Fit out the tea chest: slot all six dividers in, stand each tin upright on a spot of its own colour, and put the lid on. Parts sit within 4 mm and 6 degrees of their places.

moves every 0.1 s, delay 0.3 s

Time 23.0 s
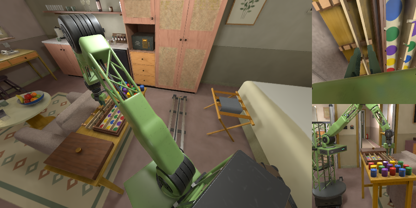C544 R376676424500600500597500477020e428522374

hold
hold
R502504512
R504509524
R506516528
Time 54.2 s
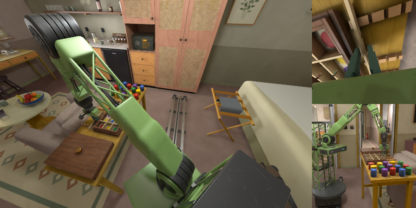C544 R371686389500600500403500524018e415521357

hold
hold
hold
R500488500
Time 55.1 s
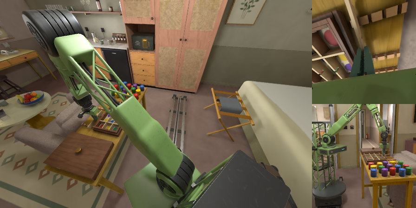C544 R371681389500600500403500524005e418518356

R514494502500519500500
R515497502500520500500
R516499502500520500500
R516499502500519500500
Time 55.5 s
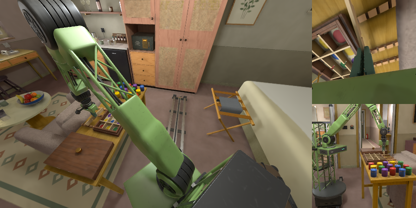C544 R373673389500600500408500540005e423512353

R516500501500519499500
R516500502500520499500
R516500502500520500500
R516500502500520500500
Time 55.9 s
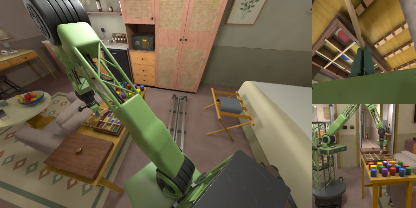C544 R380672390499600500424499565005e427509354

R516500502500519500500
R516500502500519500500
R516500502500520500500
R515500502500520500500
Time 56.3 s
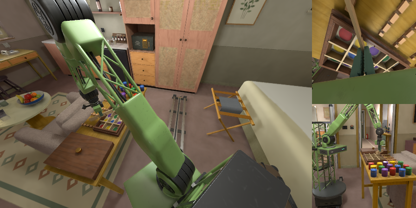C544 R387672391500600500447500585005e431508356

R516500502500519500500
R517499501500519500500
R516500502500520500500
R515501502500520500500
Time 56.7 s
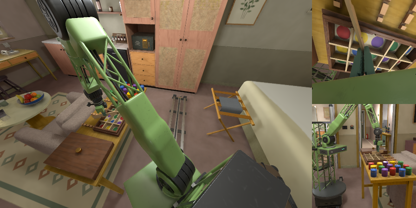C544 R394672392500600500474500597005e434506357

R516501502499519500500
R516501502499518500500
R515504502500513500500
R513507501500507499500
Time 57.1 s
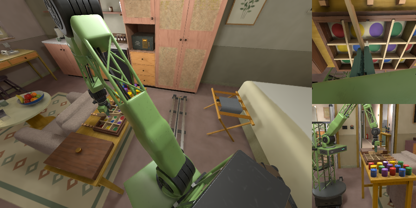C544 R401672392500600501504499600005e438504359

R508506501500503499500
hold
hold
hold
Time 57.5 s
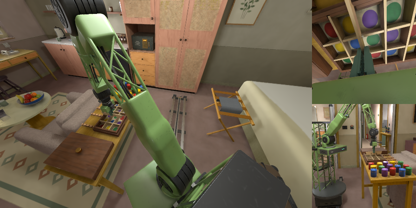C544 R406673393500600500523500597005e440504361

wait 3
R500510499
R500518499
R499519500
R500512500
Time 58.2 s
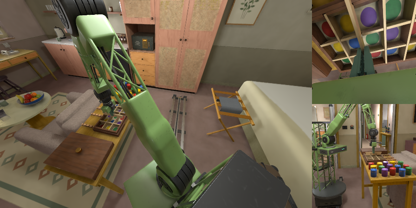C544 R408674393500600500524500597005e440505362

R500512500
R500511500
R500510500500500501500
R499507500
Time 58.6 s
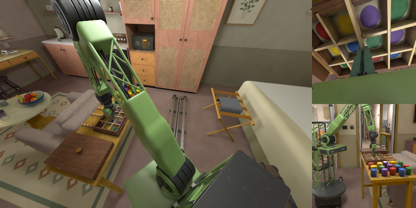C544 R408681393500600500524500597005e436509365

R500504500
hold
R500501500
hold
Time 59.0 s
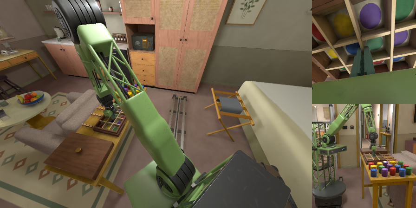C544 R408685393500600500524500597005e435512367

R499501500500500500514
hold
hold
hold
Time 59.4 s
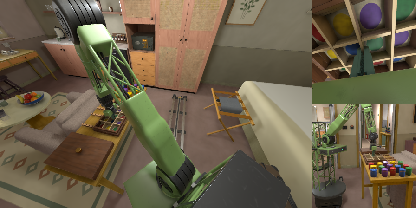C544 R408685393500600500524500597005e434512367

hold
hold
R501490500
R501480502500500500540
R501472511501503500540
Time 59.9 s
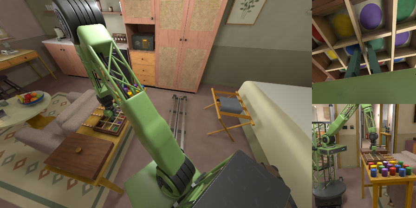C544 R408685393500600500524500597020e434512367

R501473524500506500540
R502479537500509500533
R502487547500510500500
R502492551500510500500
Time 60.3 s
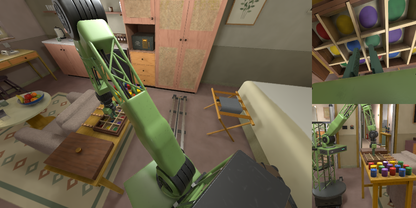C544 R408678395500600500526500597031e439507364

R503492551500510500500
R503493551500510500500
R503495552500510500500
R503497552501510500500
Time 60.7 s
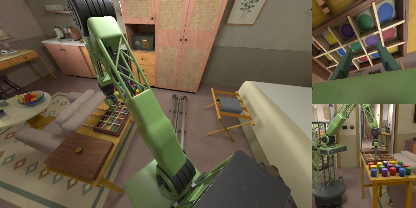C544 R409671414500600500539500592064e446507370

R502497551501510500500
R502498551501510500500
R503500552500511500500
R503501551500511500500
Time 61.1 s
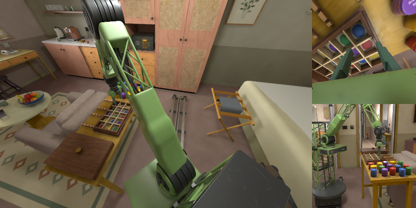C544 R410669433500600499551501586064e450512381

R502503548501509500500
R502506535501506500500
R501509522
R500509510
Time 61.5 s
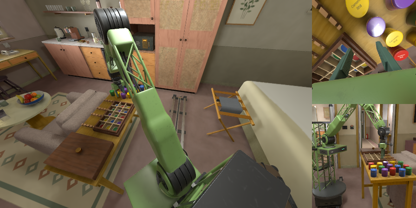C544 R411668456500600499564500577064e453520392

R500505503
hold
hold
hold
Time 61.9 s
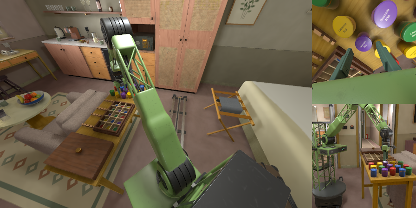C544 R412671469500600500570500572064e453526398

R500513499
R499525499
R499523500
R500511500500500500460
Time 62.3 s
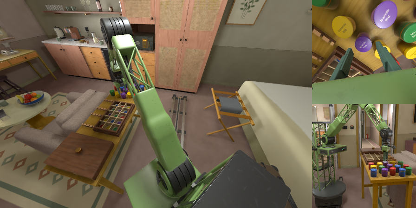C544 R412671469500600500570500572064e453526399

R500502500500500500460
R500500500500500500460
R500499500500500500460
R500499500500500500490
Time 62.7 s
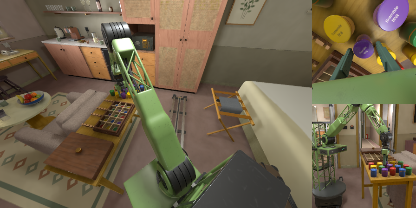C544 R412680469500600500569500572060e451531402

R500500500500500500490
R500500500500500500490
hold
R500500500
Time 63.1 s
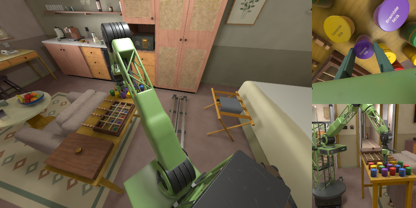C544 R412680469500600500569500572049e451531402

hold
hold
hold
R500489498
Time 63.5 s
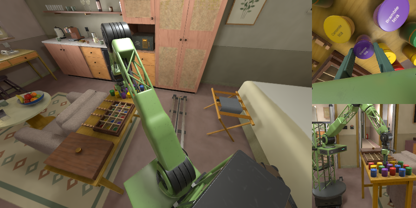C544 R412680469500600500569500572049e451531402

R501478492500501501500
R503470477500503501500
R504471463500504500500
R505476452500504499500
R505484447500505500500
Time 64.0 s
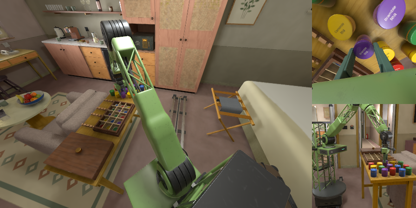C544 R412677468500600500570500572049e453527399

R505493445499505500500
R506496445499505500500
R506498444499505500500
R506498443500505500500
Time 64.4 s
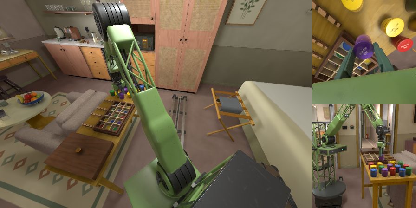C544 R414665449499600501574500567049e455513385

R506498444500505499500
R506498444499505499500
R506498445499504500500
R506498445499504500500
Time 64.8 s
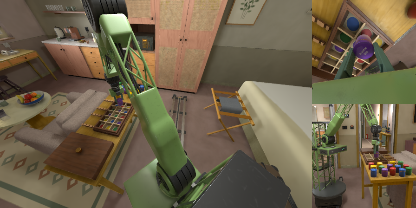C544 R416664424499600501579500561049e455504373

R506498444499505500500
R505499447499505500500
R504503460
R503508475
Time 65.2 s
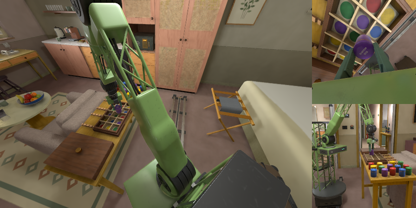C544 R419663400500600501583500555049e454497360

R501507488
R500503496
R500501500
R500501501
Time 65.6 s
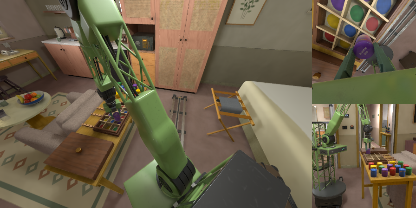C544 R421664383500600500586500552049e451494352

hold
hold
R501512500
R501523500
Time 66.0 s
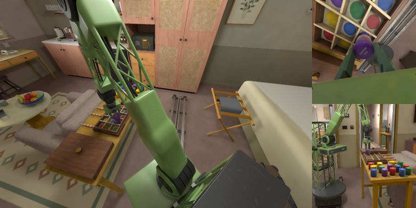C544 R421665382500600500586500552049e451494353

R500526501
R500520500
R500514500
R500509500
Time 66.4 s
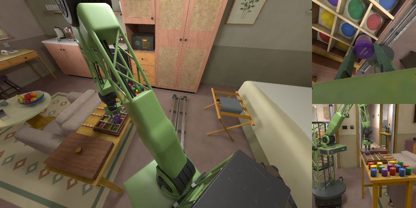C544 R421672381500600500586500552049e448497356

hold
R500502500500500500515
hold
hold
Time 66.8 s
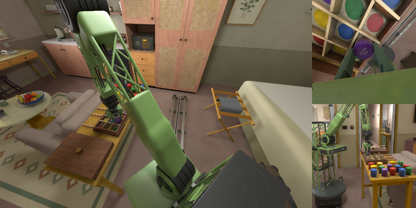C544 R421677382500600500586500552049e443502360

hold
hold
hold
R500490500
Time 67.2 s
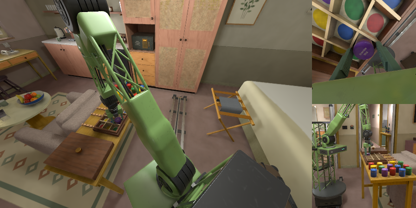C544 R421678382500600500586500552064e443503361

R500480503
R502477515
R502482531
R503488543
R504493549
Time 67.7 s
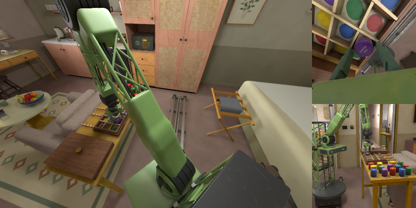C544 R421675382500600500586500552064e446500358

R504496552
R504496552501500500500
R504497551
R505498551
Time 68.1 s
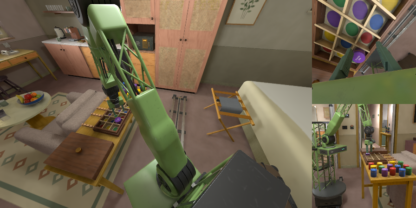C544 R422668396500600500586500552064e453499363

R505499551
R504500551
R504501552
R504502552
